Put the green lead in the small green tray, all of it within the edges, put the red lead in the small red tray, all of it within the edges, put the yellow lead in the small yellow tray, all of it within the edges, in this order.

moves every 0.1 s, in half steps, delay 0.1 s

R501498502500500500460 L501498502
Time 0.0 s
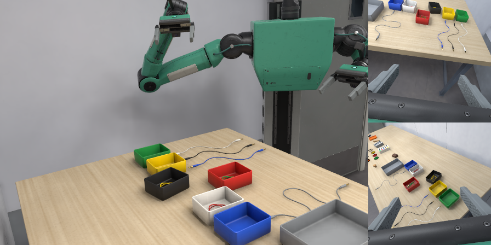C519 R491529555494549413400501508110e457578642 L624581533425553461455501589110e737608573

R503512491501500502460
R503534472503498501460
R505556453506496501460
R505568439508494502460
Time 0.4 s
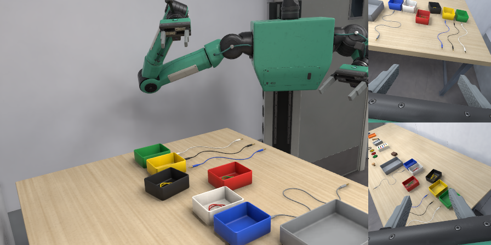C519 R491534551495550414400501507058e458579643 L624581533425554461455501589110e737608573

R506574433508494502468
R507576431508494502500
R508576430508494502500
R512574427508496502500
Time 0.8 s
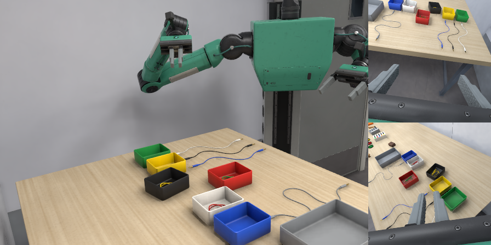C519 R492550536498556417400499502015e458579644 L624581533425554461455501589110e737608573

R513562436507496500500e481434496
R511546452506496501500
R509534460504496502500
R509532463503496501500e491446482
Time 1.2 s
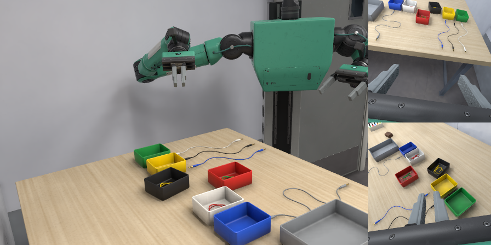C519 R494562523500560420400499499015e454567643 L624581533425554461455501589110e737608573

R509532463506496501500e497492466
R511534462507496500500e509542441
R513532458508494502500e516564430
R516534456511494502500e521570423
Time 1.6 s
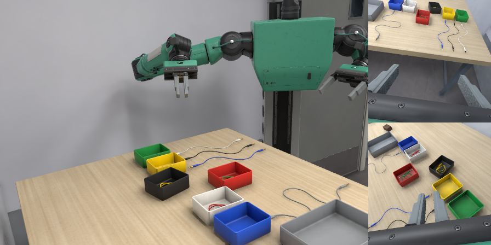C519 R496570515502564423400498496015e454564636 L624581533425554461455501589110e737607573

R523542444518490502500e532568400
R530550430525484505500
R541548420529480504500
R545540420531482506500
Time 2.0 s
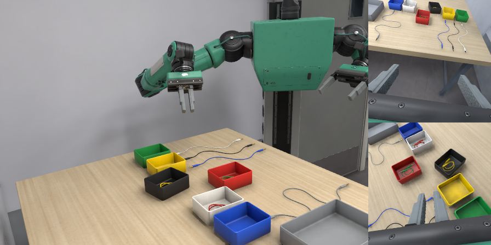C519 R500580502506575434401497487015e460578617 L624581533425554461454501589110e737607573

R548530427531482506500
R548524435531482506500
R540520445531482506500 L502498503
R537520451529482504500
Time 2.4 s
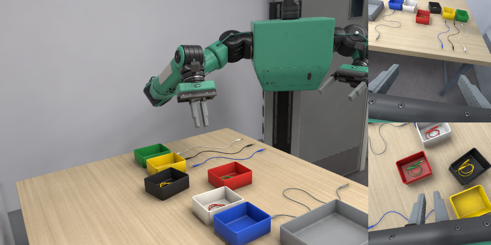C519 R510587486511588454404498473015e471582591 L624581533425554461454501589110e737607573

R535524448521486503500
R536530442511492502500
R529536450504498502500
R522536464501500502500
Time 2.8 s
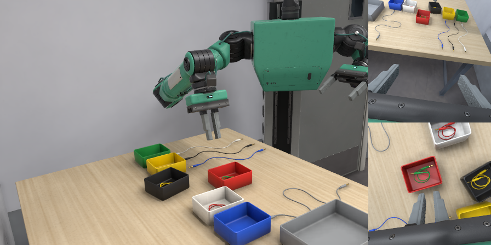C519 R517593474513594468407500464015e482579574 L625581533425554461454501589110e737607573

R508524483
R502508496
hold
hold
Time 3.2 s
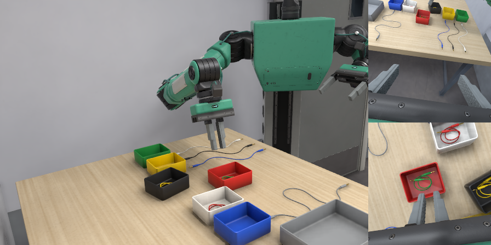C519 R519597471512594468407500464015e486580571 L625581533425554461455501589110e737607573

R501498502
hold
R501496502
R502496503
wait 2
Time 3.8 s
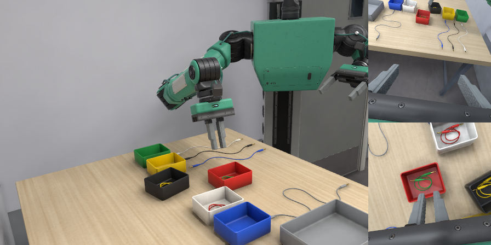C519 R519597471512594468406500465015e486580571 L625581533425554461455501589110e737607573

hold
R503518491500504500503
R508540480500508500500
R513560472500510500500
R513564472500510500500
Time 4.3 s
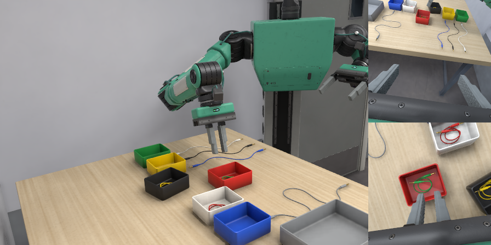C519 R520601469511594468406500467018e488581570 L625581533425554461455501589110e737607573

R508560483500508500500
R504552495
R501542502
R499534503
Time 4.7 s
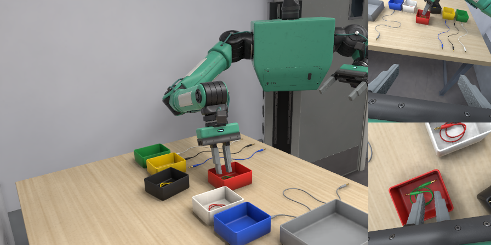C519 R521614464510594468404501472018e491586569 L625581533425554461455501589110e737607573

R499518503
hold
R501498502
hold
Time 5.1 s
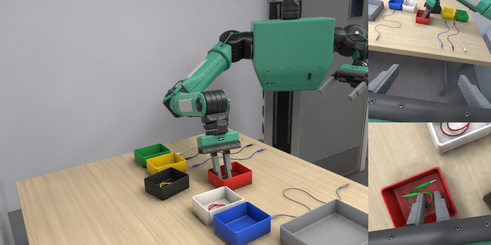C519 R521619464510594467404500472018e491588570 L625581533425554461455501589110e737607573

hold
R500500500
R500504500e509508499
R499508503
R501510504
R501498502
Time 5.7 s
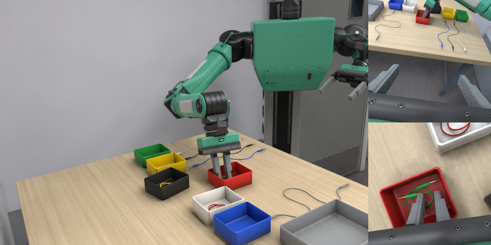C519 R521620464510594467404500472018e492589570 L625581533425554461455501589110e737607573

hold
hold
R499498503
hold
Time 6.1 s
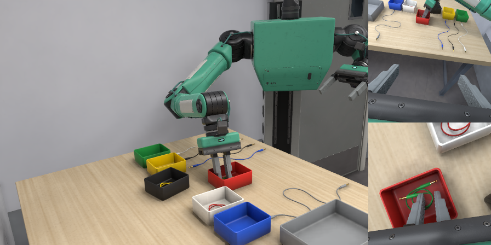C519 R521620464510594467404500472018e492589570 L625581532425554461455500589110e737607573

hold
R499498503
R499498503500500500482
hold
hold
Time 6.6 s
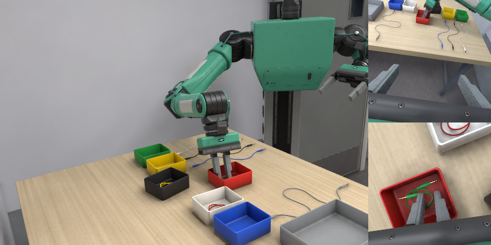C519 R521620464510594467404500472015e492589570 L625581533425554461455501589110e737607573

hold
hold
hold
hold
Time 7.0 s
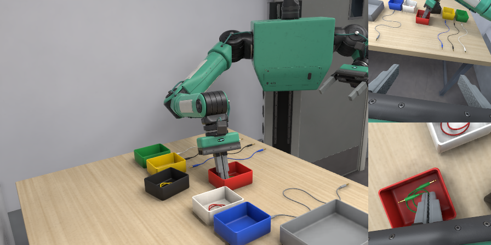C519 R521620464510594468404500472001e492589570 L625581533425554461455501589110e737607573

hold
R501472502
R501444502
R498416501498502501500
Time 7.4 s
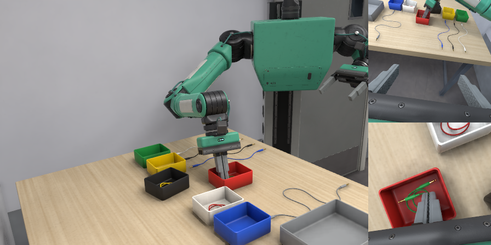C519 R521618464510594468404500472001e492588570 L625581533425554461455501589110e737607573

R498402501500508500500
R498390501500516500500
R500386500500524500500
R498384501501528502500
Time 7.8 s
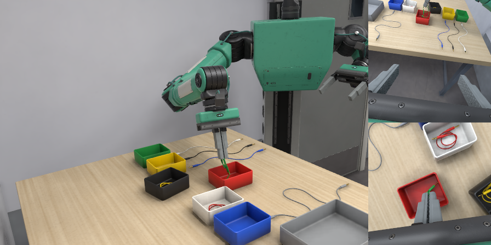C519 R521599464508594467402500478001e491580566 L625581533425554461455501589110e737607573

R493388507503530501500e513450472
R469410523502532499500e498466489
R445440539500532500500e474480515
R420472556501532502500e442480546
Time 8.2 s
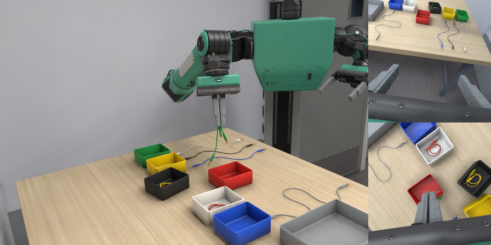C519 R519577466501594467400501499001e492570562 L625581533425554461455500589110e737607573

R409494565501530502500e433486559
R404504569502528499500
R406506568502528499500e440498569
R406506568502528499500e437486575
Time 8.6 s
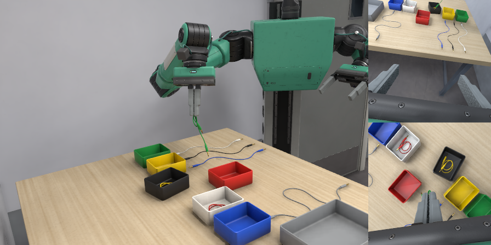C519 R501574478493594468402500521001e479568573 L624581533425554461455501589110e737607573

R407504569503528501500
R405504570503528501500
R408506568501528502500
R414504562500526500500
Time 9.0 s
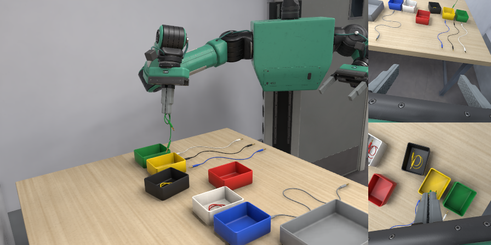C519 R483575491488595470408500538001e467566589 L624581533425554461455501589110e737607573

R426502554500524500500
R441502544503518501500
R459500532503514501500
R479498519
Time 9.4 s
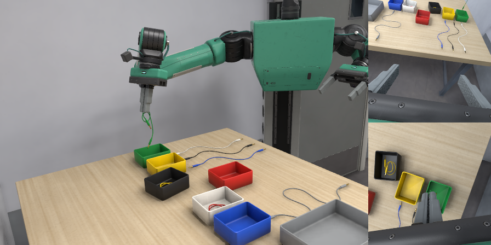C519 R464577504482595474417500556001e461564601 L624581533425554461455501589110e737607573

hold
hold
hold
hold
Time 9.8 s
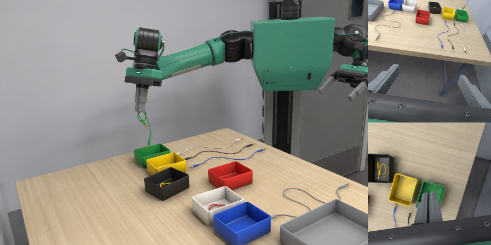C519 R461577506482595475419500558001e460564604 L624581533425554461455501589110e737607573

hold
hold
hold
hold
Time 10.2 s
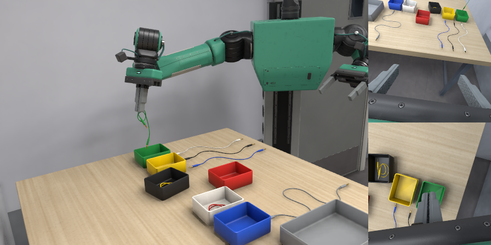C519 R461577506482595475419499558001e460564604 L624581533425554461455501589110e737607573

hold
hold
hold
R504522502
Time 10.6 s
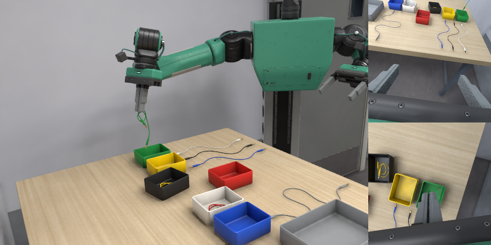C519 R461577506482595475419499558001e460564603 L624581533425554461455501589110e737607573

R504550502498502501500
R504570502
R503574505
R504576507499500498500
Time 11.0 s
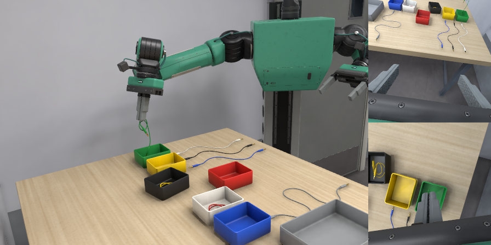C519 R462586506481595475419499559001e459566606 L624581533425554461455501589110e737607573

R507574510
R509572511
R507570510
R504560507
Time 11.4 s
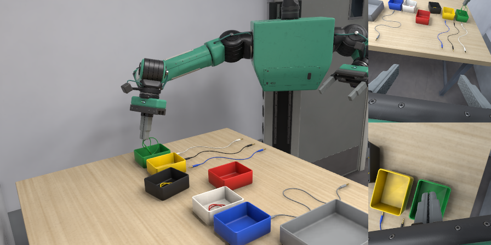C519 R463602507482595474419500559001e459570611 L624581533425554461455501589110e737607573

R503548505
R502540503
R502536503
R501520502
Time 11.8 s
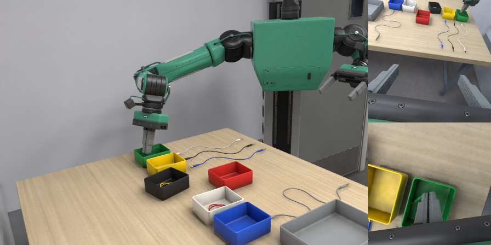C519 R463614508482595474419500559001e459573613 L624581533425554461455501589110e737607573

hold
hold
hold
hold
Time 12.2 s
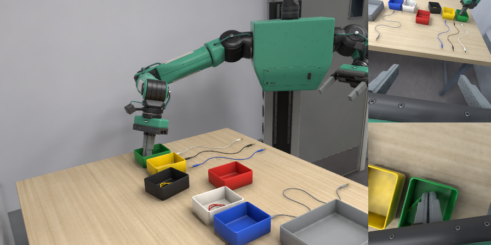C519 R463617508482595474419500559001e459574614 L624581533425554461455501589110e737607573

hold
hold
hold
hold
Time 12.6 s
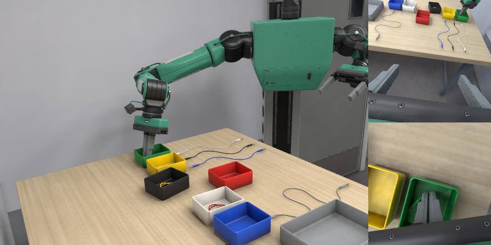C519 R463617508482595474419500559001e459574614 L624581533425554461455501589110e737607573

hold
hold
R502498503500500500514
hold
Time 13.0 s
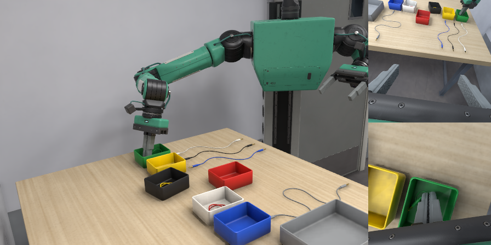C519 R463617508482595474419500559001e459574614 L624581533425554461455501589110e737607573

hold
hold
R502482503
R504456507
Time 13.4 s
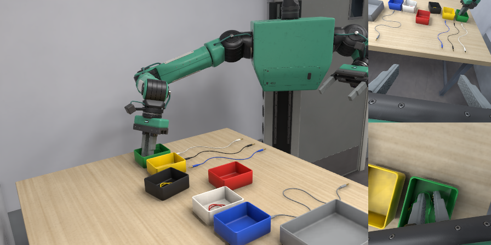C519 R463617508482595474419500559015e459574614 L624581533425554461455501589110e737607573

R509426506498496501500
R514406507496488501500
R524412489494478502500
R534442461492472503500
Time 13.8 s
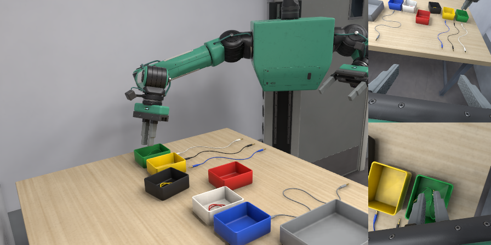C519 R465604509482594472417501556015e458570614 L624581533425554461455501589110e737607573

R546474431491470501500
R553492414491468501500
R557498405491468501500
R558498404489468502500
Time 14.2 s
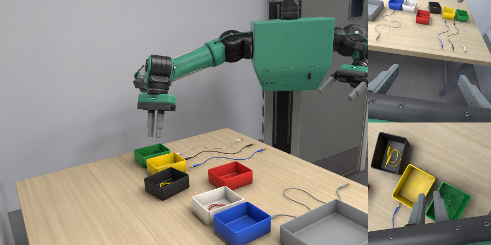C519 R473596496488592464407502537015e462572604 L624581533425554461455501589110e737607573

R560498402489468502500
R558498404489468502500
R558498404489468502500
R559498405489468502500
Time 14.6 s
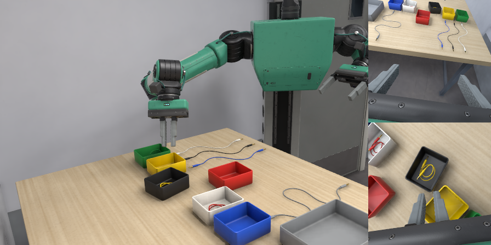C519 R485596476496590456401503514015e471575587 L624581533425554461455501589110e737607573

R559498405489468502500
R558498406489468502500
R552498415489468502500
R544502430489470502500
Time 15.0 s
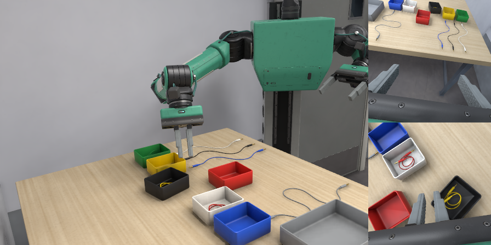C519 R497596455506587451400502490015e482574572 L625581533425554461454501589110e737607573

R534508443491480501500
R527516451496490501500
R517516465
R509508484
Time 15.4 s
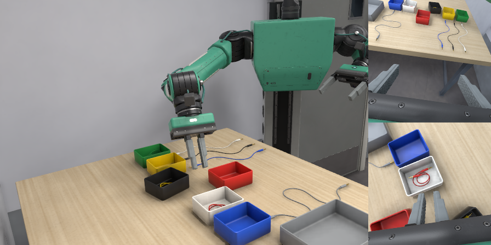C519 R505599442513585448403500475015e493572562 L624581533425554461455501589110e737607573

hold
R499498503
hold
hold
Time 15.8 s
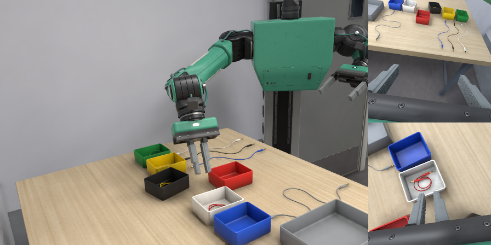C519 R506600440513584448403500475015e495572560 L625581533425554461455501589110e737607573

hold
hold
R499496503
hold
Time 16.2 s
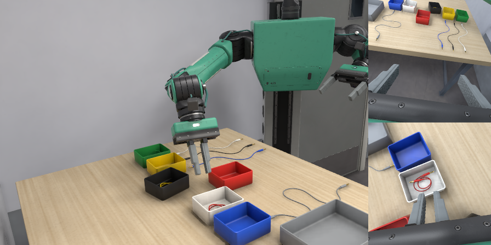C519 R506600439513584448403500475015e495572560 L625581533425554461455501589110e737607573

hold
R499498503
hold
hold
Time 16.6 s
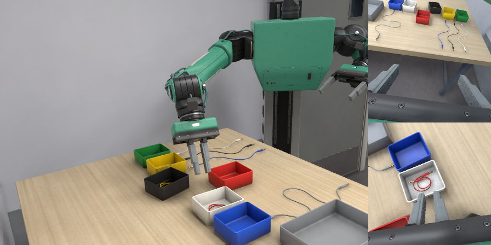C519 R506600440513584448403500475015e495572560 L625581533425554461455501589110e737607573

hold
hold
hold
hold
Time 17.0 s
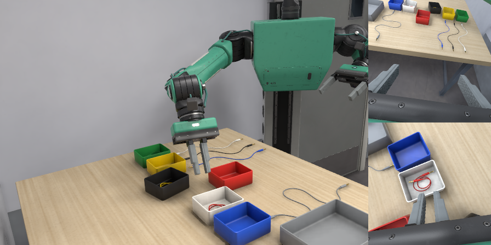C519 R506600440513584448403500475015e495572560 L625581533425554461455501589110e737607573

hold
hold
hold
hold
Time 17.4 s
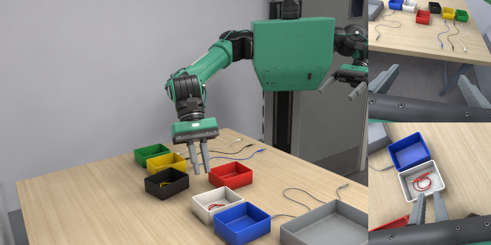C519 R506600440513584448403500475015e495572560 L625581533425554461455501589110e737607573

hold
hold
hold
R507512481497496499503
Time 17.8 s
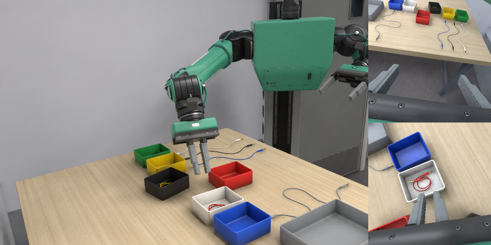C519 R506600440513584448403500475015e495572560 L625581533425554461455501589110e737607573

R514530460496492498500
R519544446496488498500
R519548446494488499500
R513552465496492501500
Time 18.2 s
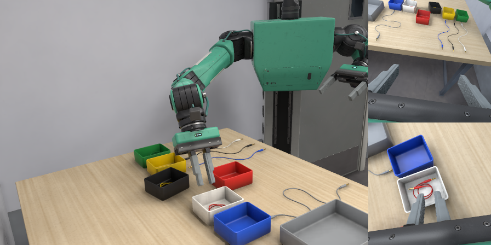C519 R508606432517583447405501470018e503570554 L625581533425554461455501589110e737607573

R507552486
R499546498
R499536503
R501518504
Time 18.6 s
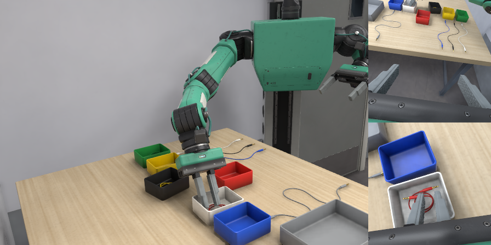C519 R510617427519583447406500466018e513569549 L625581533425554461455501589110e737607573

hold
hold
R501500504500500500482
hold
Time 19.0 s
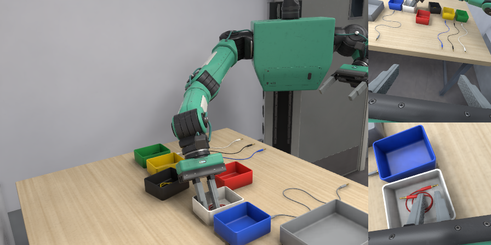C519 R509619427519582446406500467018e513570549 L625581533425554461455501589110e737607573

hold
hold
R501500504
hold
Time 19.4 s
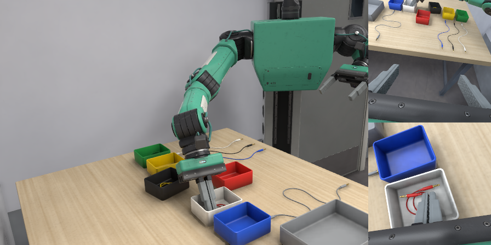C519 R509619427519582446406500466001e513570549 L625581533425554461455501589110e737607573

hold
hold
R501476504
R501450504
